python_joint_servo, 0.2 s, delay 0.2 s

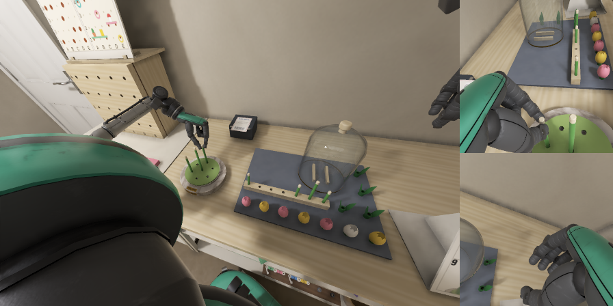R joints 98 28 -65 96 -122 97 -122, 565 -54 317, 0 0 -100, 100 0 0, 30, tips 15 24 125, 21 69 126, 4 70 125, -12 70 122, -28 72 109. L joints -26 69 40 90 120 -87 -44, 357 450 130, -25 -38 -89, -77 64 -6, 0, tips 16 -37 124, 16 -54 125, 6 -45 63, -10 -43 56, -22 -41 51. Torso joints 227. Base. Head 42 38. Camera 126 58 501, 49 53 -69, 66 -74 -10
right.servo_j([1.709, 0.489, -1.136, 1.670, -2.129, 1.700, -2.125])
right.gripper.move(0.030)
right.move_thumb(0.015, 0.024, 0.125)
right.move_index(0.021, 0.069, 0.126)
right.move_middle(0.004, 0.070, 0.125)
right.move_ring(-0.012, 0.070, 0.122)
right.move_little(-0.028, 0.072, 0.109)
left.servo_j([-0.455, 1.207, 0.693, 1.574, 2.097, -1.512, -0.774])
left.gripper.move(0.000)
left.move_thumb(0.016, -0.037, 0.124)
left.move_index(0.016, -0.054, 0.125)
left.move_middle(0.006, -0.045, 0.063)
left.move_ring(-0.010, -0.043, 0.056)
left.move_little(-0.022, -0.041, 0.051)
torso.move(0.227)
base.move(0.000, 0.000, 0.000)
head.move(0.733, 0.665)

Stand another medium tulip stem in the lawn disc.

right.move_middle(0.004, 0.069, 0.125)
left.servo_j([-0.448, 1.203, 0.663, 1.558, 2.101, -1.501, -0.802])
left.move_thumb(0.016, -0.051, 0.119)
left.move_index(0.019, -0.040, 0.120)
left.move_little(-0.021, -0.041, 0.052)
